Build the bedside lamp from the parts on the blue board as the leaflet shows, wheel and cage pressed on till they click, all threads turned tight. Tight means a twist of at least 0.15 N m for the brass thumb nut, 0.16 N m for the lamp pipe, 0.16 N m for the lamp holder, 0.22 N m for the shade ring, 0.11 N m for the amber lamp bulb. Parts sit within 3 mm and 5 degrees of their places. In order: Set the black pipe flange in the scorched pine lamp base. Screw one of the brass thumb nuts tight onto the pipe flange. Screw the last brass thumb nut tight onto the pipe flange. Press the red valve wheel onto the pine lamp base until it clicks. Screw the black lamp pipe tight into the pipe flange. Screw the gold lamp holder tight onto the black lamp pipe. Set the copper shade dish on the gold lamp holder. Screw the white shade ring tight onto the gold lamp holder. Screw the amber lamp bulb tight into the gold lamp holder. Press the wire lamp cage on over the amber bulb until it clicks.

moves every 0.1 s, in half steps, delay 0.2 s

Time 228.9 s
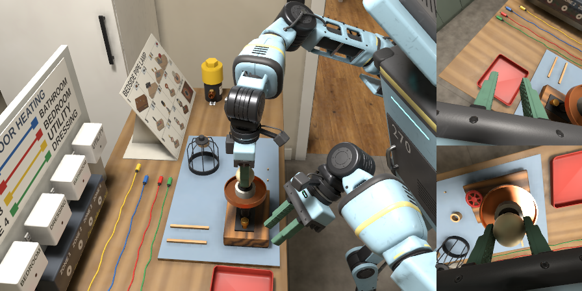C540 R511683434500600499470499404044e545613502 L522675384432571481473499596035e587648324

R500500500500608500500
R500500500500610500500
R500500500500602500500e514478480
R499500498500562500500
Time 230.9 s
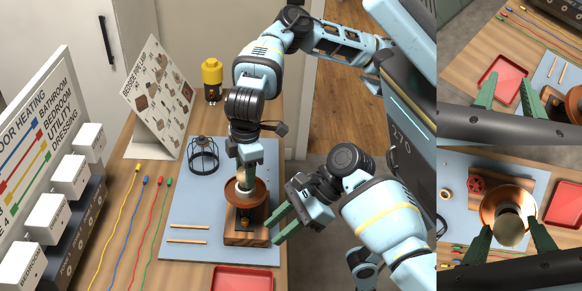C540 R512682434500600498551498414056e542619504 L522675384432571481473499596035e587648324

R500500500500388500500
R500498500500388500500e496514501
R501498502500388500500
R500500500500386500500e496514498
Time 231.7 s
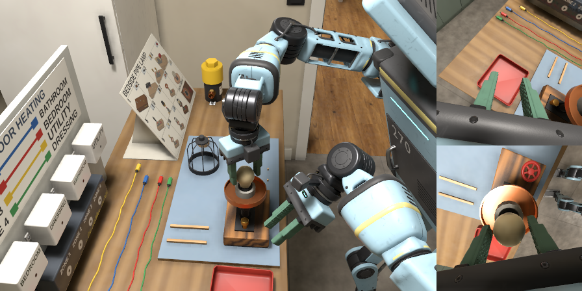C540 R512683434502600500578498563056e540627505 L522676384432571481473499596035e586649324

R500502500500386500500
R500500500498388501500
R500500500498396501500e497510503
R498500501500434500500
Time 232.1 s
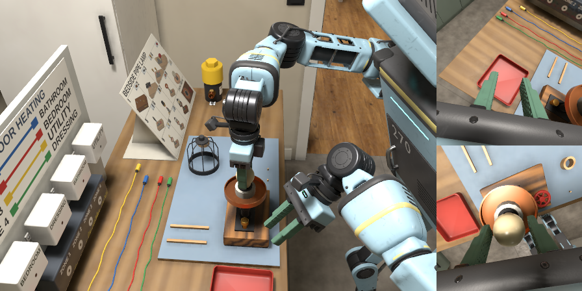C540 R512683434502600501514499599056e539629504 L522676384432571481473499596035e586649324

R500500500
hold
hold
R500500500500532500477
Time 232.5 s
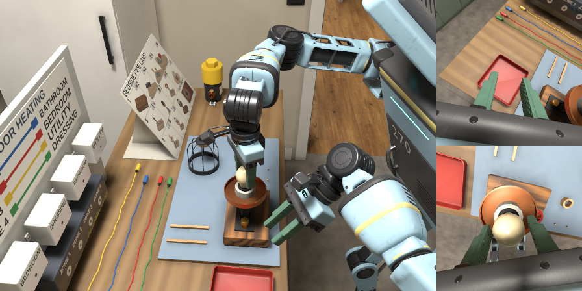C540 R511683434501600501464499593056e539631505 L522676384432571481473499596035e586649324

R500502500500568500500e503490500
R500502500500592500500
R500500500500604500500
R500500500500610500500e503488500
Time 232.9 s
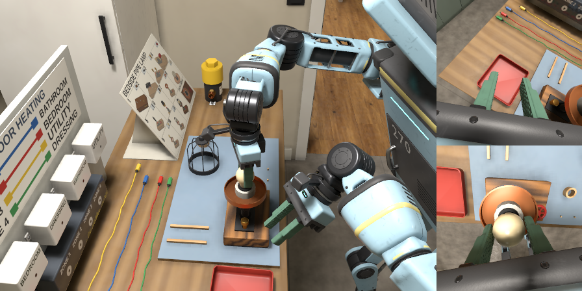C540 R512683434501600501488499599044e539630505 L522676384432571481473499596035e586649324

R500500500500612500500
R500500500500612500500e504484502
R500500500500612500500
R500500500500612500500e504482499
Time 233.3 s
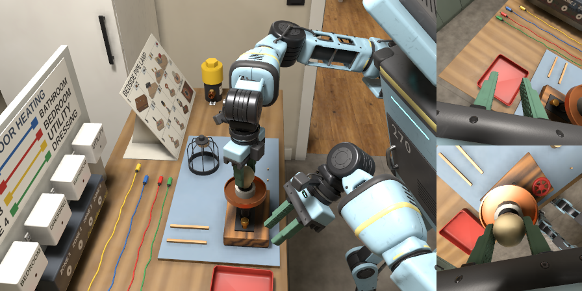C540 R512683434502600500572499569043e540627505 L522676384432571481473499596035e586649324

R500500500500610500500
R500500500500610500500
R500500500500612500500e506482498
R500500500500612500500
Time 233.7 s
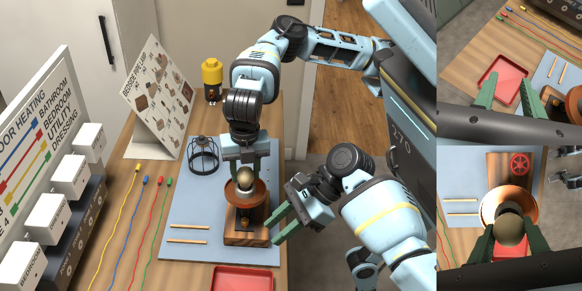C540 R512683434501600499600498492043e541624505 L522676384432571481473499596035e586649324

R500500500500612500500e507478496
R500500500500612500500
R500500500500610500500e509478495
R500500500500610500500
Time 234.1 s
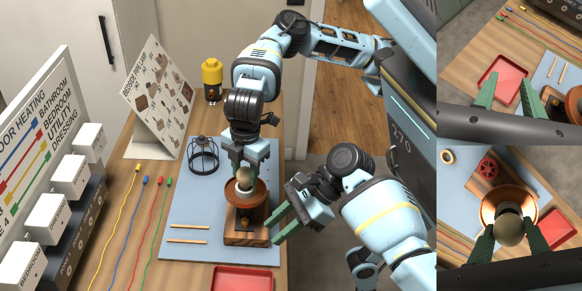C540 R511683434500600498560498420043e542620504 L522676384432571481473499596035e586649324

R500500500500612500500
R500500500500612500500e511476491
R500500500500608500500
R500500500500586500500
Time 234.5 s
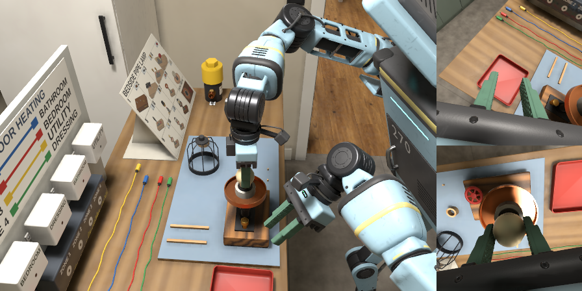C540 R511683434499600499490499400043e543617503 L522676384432571481473499596035e586649324

R500498500500558500500e509484489
R500498500500530500500
hold
hold
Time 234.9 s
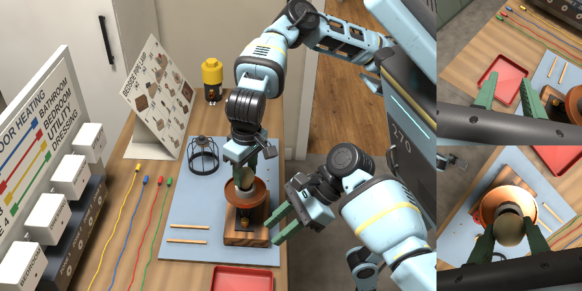C540 R511684434499600500432499426043e546612501 L522676385432571481473499596035e586649324

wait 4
R499496498
hold
hold
R500496500498524501500
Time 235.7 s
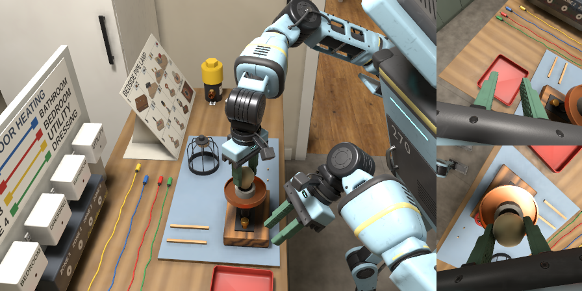C540 R511684434499600500429500429043e546612501 L522676384432571481473499596035e586649324

R500496500500546500500
R499496498500546500500
R499496498500538500500
R499496498500522500500
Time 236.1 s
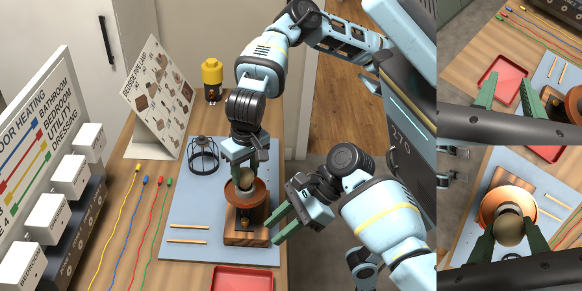C540 R511684434499600500414500449043e547611500 L522676384432571481473499596035e586649324

hold
R500496500498502501500
hold
R499496498
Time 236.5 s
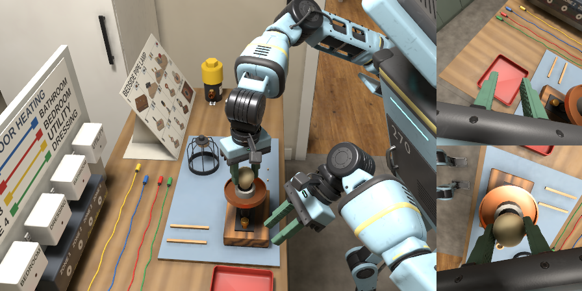C540 R511684434499600500409500457043e547611500 L522676385432571481473499596035e586649324

R499496498500502500500
R499496498500514500500
R499496498500524500500
hold
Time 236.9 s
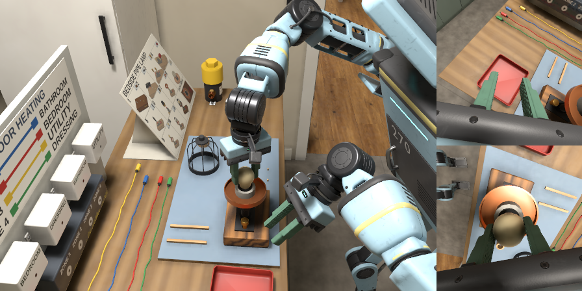C540 R511684434500600500408500461043e547610499 L522676385432571481473499596035e586649324

R500496500498506501500
hold
R499496498500502500500
hold
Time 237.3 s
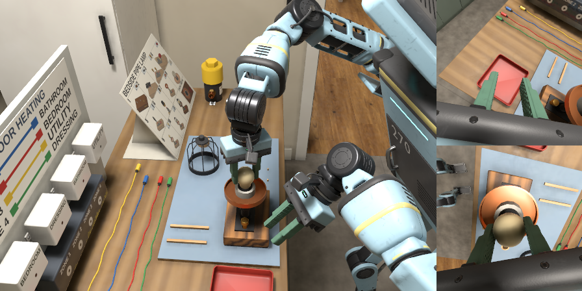C540 R511684434499600500405499468043e547610500 L522676384432571481473499596035e586649324

hold
R499496498500502500513
hold
hold
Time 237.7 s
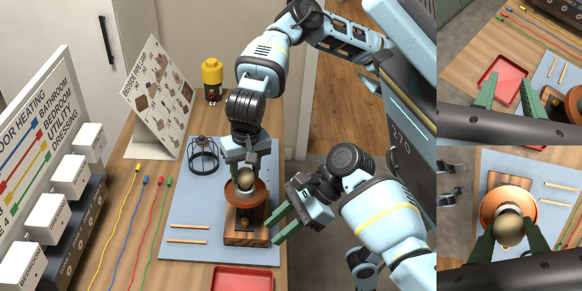C540 R511683434499600500405500468050e547610499 L522676384432571481473499596035e586649324

hold
R501498502
R501478502
R501456502500494503500e513476502
R498444507500472506500e515472514
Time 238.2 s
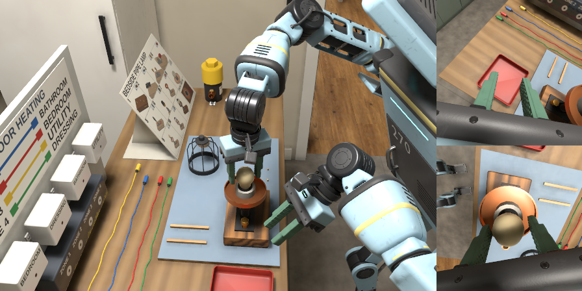C540 R511683434499600501405500469056e547610499 L522676384432571481473499596035e586649324

R495444515499444508500e509478529
R487460534500418513500e503486553
R482476550503402519500e499494569
R481492558506398519500e497504576
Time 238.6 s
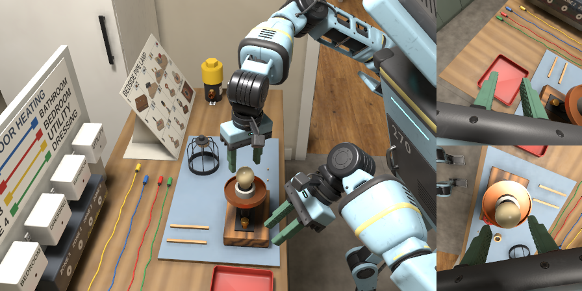C540 R511671436494600499419495442056e550604506 L522676384432571481473499596035e587649324

R483500560511396519500e498510578
R481506558514396520500e500514574
R481510558515398521500e502516570
R481514558520398523500e506518571
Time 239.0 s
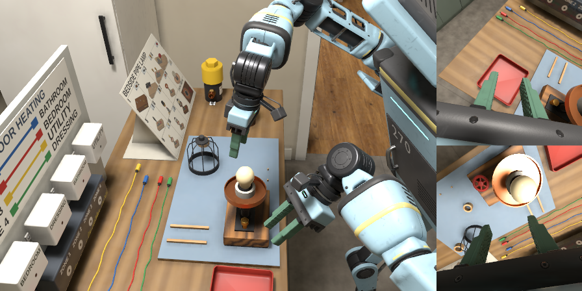C540 R507669447483598495475491404056e549605519 L522676385432571481473499596035e586649324

R481512558524398525500e509516566
R481516558526400525500
R481516558529402525500
R482518555533404527500e513522555
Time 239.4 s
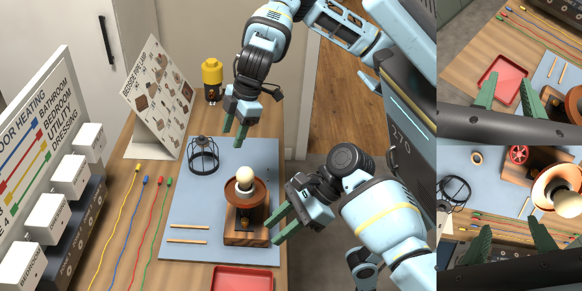C540 R502672462470595490558510419056e551610538 L522676384432571481473499596035e586649324

R482518555538404528500e517516551
R482518555540404529500e520516551
R480520557543406529500e521520553
R480522557546410529500e522522550
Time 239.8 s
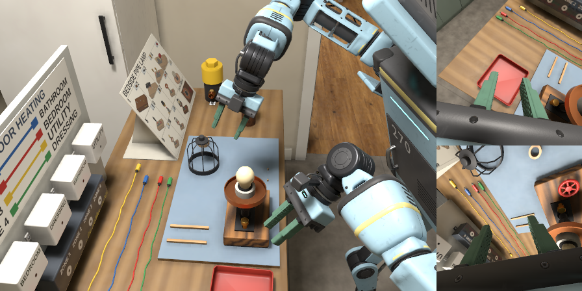C540 R498676474459590487591539484056e555615550 L522676384432571481473499596035e586649324

R482522555549412529500e522520544
R480522554553412531500e525518544
R479522552554414533500e524534550
R479526552557416533500e522538544
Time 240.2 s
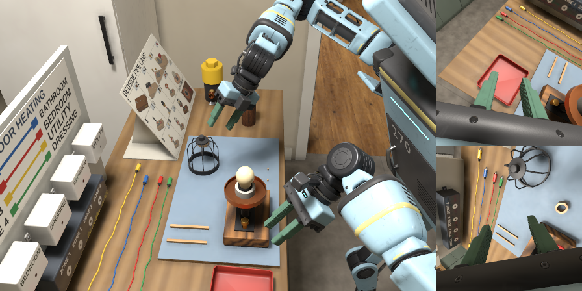C540 R494681486448584486565549558056e560619561 L522676384432571481473499596035e586649324

R477528554560418533500e522542541
R475528545560422533500e518544537
R476532536556432531500e513544528
R477530520535458520500e502530511 Le498504501
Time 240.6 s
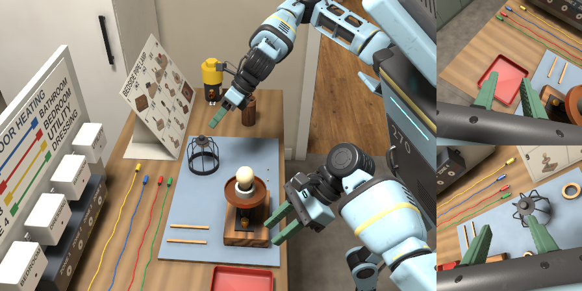C540 R490686496438577484511528595056e564626568 L522676384432571481473499596035e586649324

R483528504515484508500
R487510498
R499510498502500499500
hold
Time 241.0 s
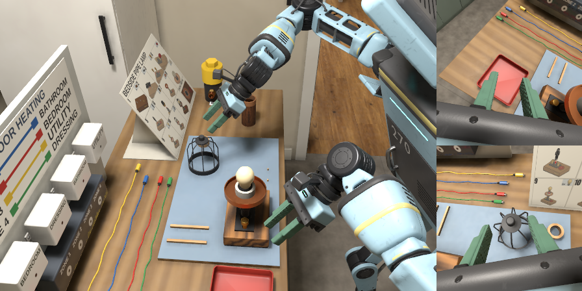C540 R485693501432571483475499597056e564633571 L522675384432571481473499596035e586650324

hold
R493512498497502500484
R483524496
R478534495499502498500
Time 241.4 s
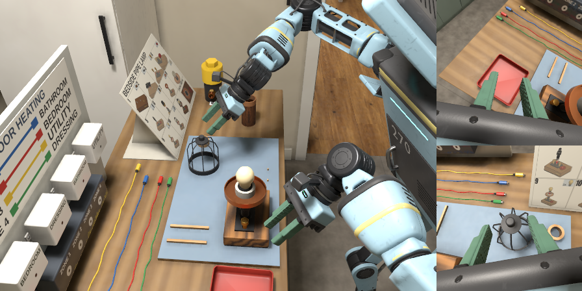C540 R485693501432572483475499597056e564633571 L522676384432571481473499596035e586650324

R476536494
R482530494
R487520498
R494510500
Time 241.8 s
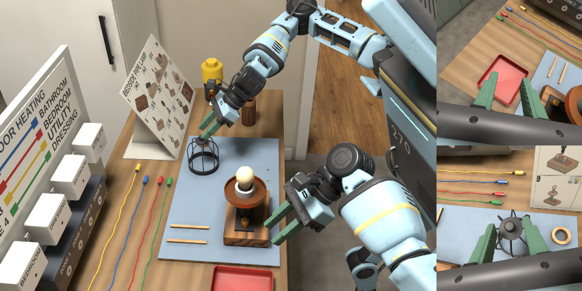C540 R480701499433572483477501597040e559636567 L522676384432571481473499596035e586650324

hold
hold
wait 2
R500502500
hold
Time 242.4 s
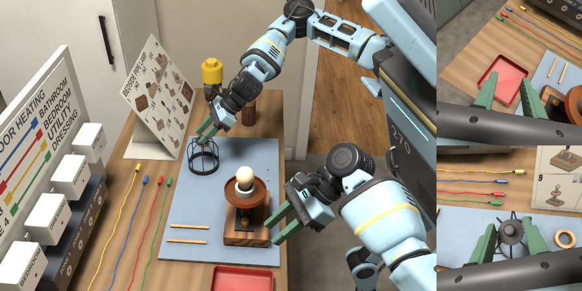C540 R479702499433572483477501597040e559637566 L522676384432571481473499596035e586650324

hold
hold
R500500500498500501468
hold
R500500500500500500500
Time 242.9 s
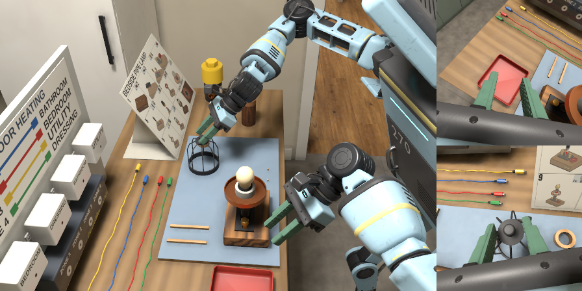C540 R479703499432572483477501597040e559637567 L522676384432571481473499596035e586650324

hold
hold
hold
R502490499
R503470495
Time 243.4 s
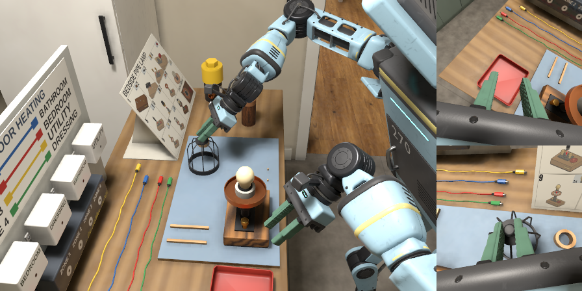C540 R479703499432572483477501597017e559637567 L522676384432571481473499596035e586650324

R507442481500502500500
R515418466
R522406452500502500500e496446477
R525402447500504500500e493446474
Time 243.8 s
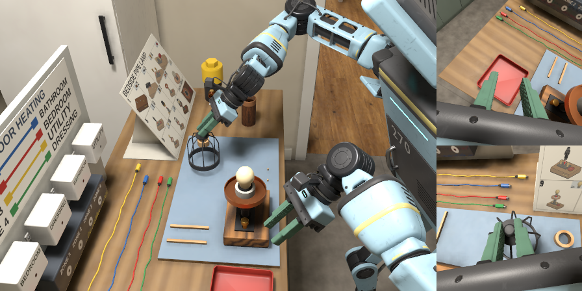C540 R481691495432572484477501597017e559632566 L522676385432571481473499596035e586650324

R529404441e494446466
R529410438500502500500 Le500500497
R529410436500504500500
R531404431
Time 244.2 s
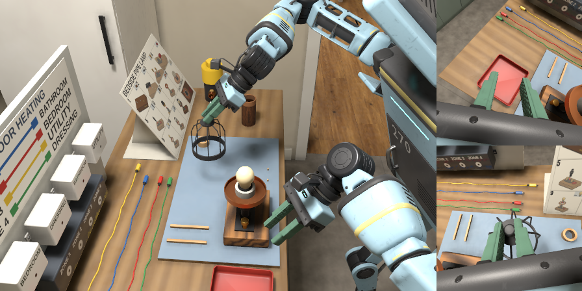C540 R487671483432572485480501598017e558620559 L522677384432571481473500596035e586650324

R534422429502502499500
R536420425501504502500
R539426419
R539434414500502500500
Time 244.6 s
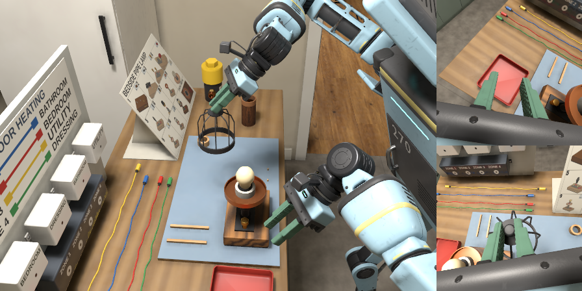C540 R493654469432572487482500598017e557611550 L522676384432571481473499596035e586649324

R543448408500502500500e499454416
R546462403498504501500e503458411
R544480407e501470412
R539502416e499482422
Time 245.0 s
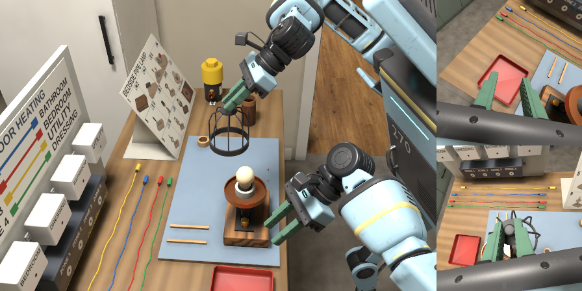C540 R503640447431572489485500599017e556598528 L522676384432571481473499596035e586649324

R527518440500502500500
R515528469
R505522490
R500510500
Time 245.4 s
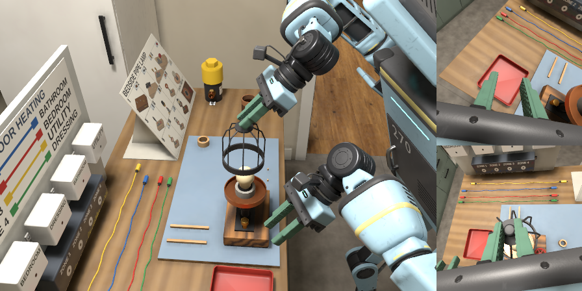C540 R509642434431572491486500599017e556595517 L522676384432571481473499596035e586649324

hold
hold
hold
R502520499500500497500
R502544499
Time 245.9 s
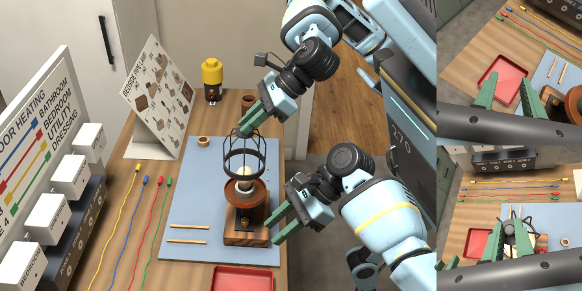C540 R510644434431572490486500599017e555596515 L522676384432571481473499596035e586649324

R500562500500500497500
R499566498e485520495
R500554500
R502536499
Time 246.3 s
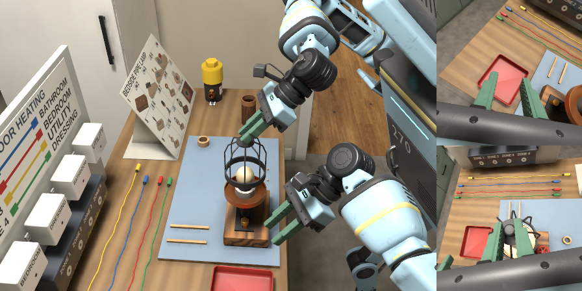C540 R510654434433573490486500599017e552601514 L522676384432571481473499596035e586649324

R502518499
R500506500
hold
hold
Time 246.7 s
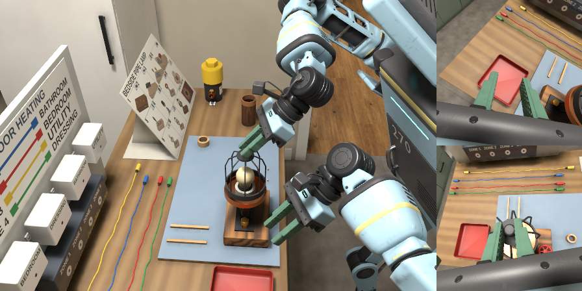C540 R510661434433573491486500599017e551603513 L522676384432571481473499596035e586649324

R501504502
R501508502
hold
hold
R500500500
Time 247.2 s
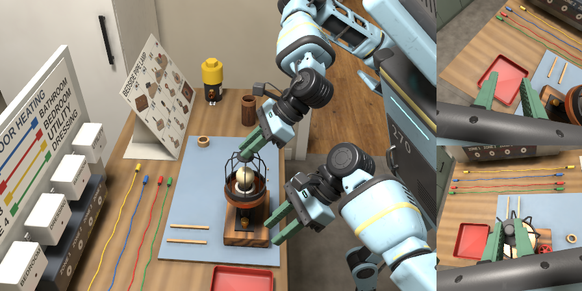C540 R510663434433573490486500599017e550603513 L522676384432571481473499596035e586649324

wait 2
R500502500
R500504500
R500508500
R500510500
R500510500
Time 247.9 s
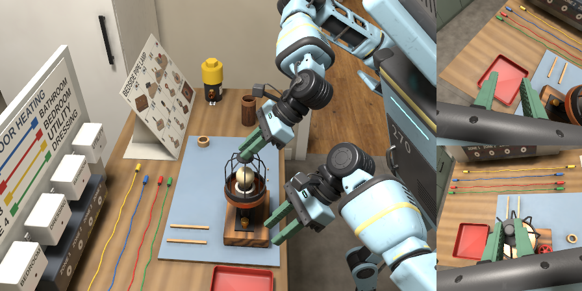C540 R510663434433573490486500599017e550603513 L522676384432571481473499596035e586649324

R500510500
R500512500
R500508500
hold
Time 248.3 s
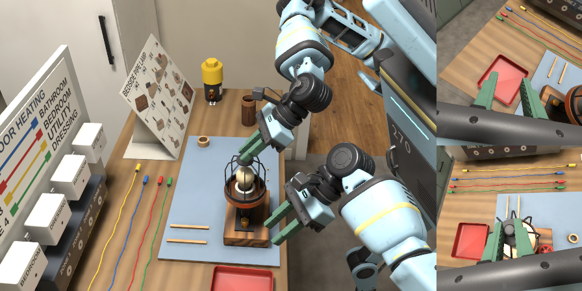C540 R510666434433573490486500599017e549605513 L522676384432571481473499596035e586649324

hold
R500510500
R500516500
R501522502
R498526501
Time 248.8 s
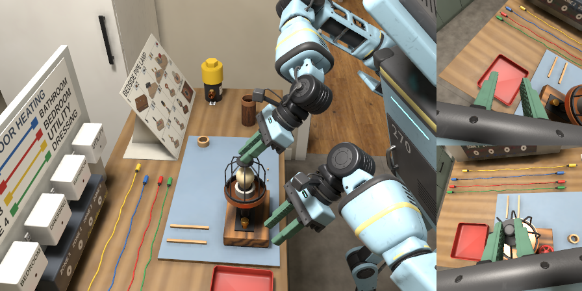C540 R510666434432573490486500599017e549605513 L522676384432571481473499596035e586649324

R498530501
R498532501
hold
hold
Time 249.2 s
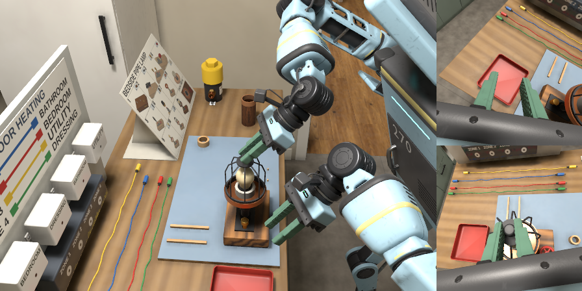C540 R510666434430571490486501599017e549605513 L523676385432571481473499596035e586649324

R498520501
R498508501
R498502501
R498496501
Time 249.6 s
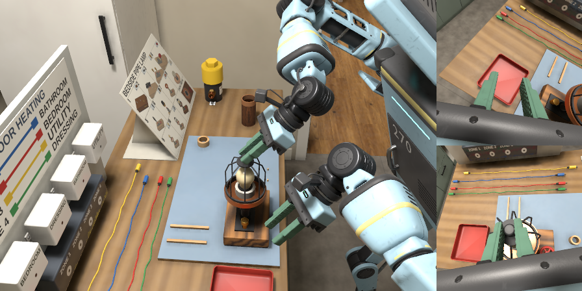C540 R510666434431572490486501599017e549605513 L522676384432571481473499596035e586649324

hold
hold
hold
hold
